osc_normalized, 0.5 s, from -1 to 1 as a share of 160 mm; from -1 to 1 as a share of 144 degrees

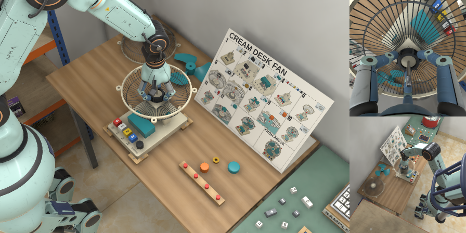R 435 -150 151, 1 0 -100, -24 97 0, 48, tips 0 -32 146, 28 15 147, -27 16 146. Base. Camera -75 -794 1168, 39 43 -81, 74 -67 0

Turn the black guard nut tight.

[-0.014, 0.002, -0.003, 0.003, -0.001, -0.417, 0.58, 0.000, 0.031, 0.003, -0.003, 0.004, -0.004, 0.024, -0.013, -0.003, 0.000, 0.000, 0.000]
